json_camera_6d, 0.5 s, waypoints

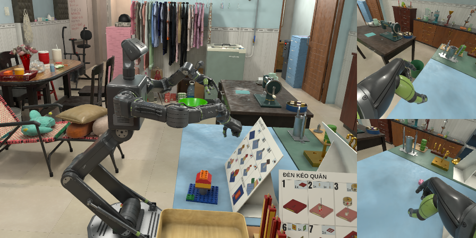R 285 86 1685, -5 72 69, 100 -2 10, 32, tips 15 14 124, 15 80 125, 6 43 74, -10 40 66, -21 39 59. L 223 -174 1998, 45 88 -15, -68 23 -70, 54, tips 15 0 124, 15 -94 125, 6 -43 74, -10 -40 66, -22 -40 59. Base. Camera 739, 3 -94 -33
{"right": {"position": [0.285, 0.086, 1.685], "rotation": [-0.083, -0.689, 0.720, 0.995, -0.019, 0.097], "gripper": 0.032, "thumb": [0.015, 0.014, 0.124], "index": [0.015, 0.080, 0.125], "middle": [0.006, 0.043, 0.074], "ring": [-0.010, 0.040, 0.066], "little": [-0.021, 0.039, 0.059]}, "left": {"position": [0.223, -0.174, 1.998], "rotation": [0.581, -0.419, -0.698, -0.677, 0.227, -0.700], "gripper": 0.054, "thumb": [0.015, 0.000, 0.124], "index": [0.015, -0.094, 0.125], "middle": [0.006, -0.043, 0.074], "ring": [-0.010, -0.040, 0.066], "little": [-0.022, -0.040, 0.059]}, "base": [0.000, 0.000, 0.000]}

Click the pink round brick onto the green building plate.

{"right": {"position": [0.365, 0.112, 1.683], "rotation": [0.374, -0.763, 0.528, 0.901, 0.163, -0.402], "gripper": 0.033, "thumb": [0.014, 0.013, 0.124], "index": [0.015, 0.079, 0.125], "middle": [0.006, 0.043, 0.074], "ring": [-0.010, 0.040, 0.067], "little": [-0.021, 0.039, 0.059]}, "left": {"position": [0.223, -0.175, 1.998], "rotation": [0.581, -0.419, -0.698, -0.677, 0.227, -0.700], "gripper": 0.054, "thumb": [0.015, 0.000, 0.124], "index": [0.015, -0.094, 0.125], "middle": [0.006, -0.043, 0.074], "ring": [-0.010, -0.041, 0.066], "little": [-0.021, -0.040, 0.059]}, "base": [0.000, 0.000, 0.000]}
